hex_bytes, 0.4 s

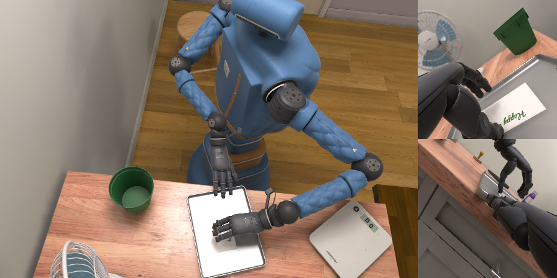R 131 1173 484, 2 95 -32, 9 -32 -94, 29, tips 58 103 74, 34 144 94, 6 153 101, -22 146 95. L 130 1097 266, -45 89 -10, 86 46 20, 59, tips 16 -9 124, 27 -85 125, 6 -85 125, -16 -85 121. Camera 2161, 6 87 49, 100 -7 0

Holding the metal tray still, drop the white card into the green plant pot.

800800800800800800DC88008008007FD7EC80980080280C8017E781C80266E8D88008008005EC80D8017FF800800800800800800800800800
